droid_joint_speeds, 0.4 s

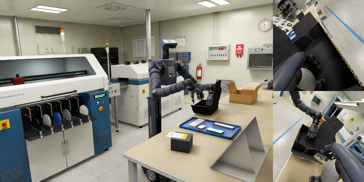R joints 37 40 -12 81 94 -97 -61, 529 -280 1020, -2 26 -97, 17 95 25, 56, tips 15 11 124, 21 83 125, 4 82 125, -13 83 122, -27 85 109. L joints 32 25 -39 92 64 -73 -43, 502 71 868, 1 -1 -100, -20 98 -2, 29, tips 16 -25 124, 21 -69 125, 4 -69 125, -12 -69 122, -28 -72 109. Torso joints 762. Base. Camera 1245 -1836 1428, -65 73 -19, 75 66 -3

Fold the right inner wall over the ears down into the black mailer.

[-0.35, -0.11, 0.10, -0.36, 0.12, 0.07, -0.82, 0.42, 0.000, 0.000, 0.000, 0.000, 0.000, 0.000, 0.000, 0.000, 0.000, 0.000, 0.000, 0.000, 0.000, 0.000, 0.000, 0.00, 0.00, 0.00, 0.00, 0.00, 0.00, 0.00, 0.60, 0.001, 0.003, 0.000, 0.000, 0.000, 0.000, 0.000, 0.000, 0.000, 0.000, 0.000, 0.000, 0.000, 0.000, 0.000, 0.000, 0.000, 0.000, 0.000]
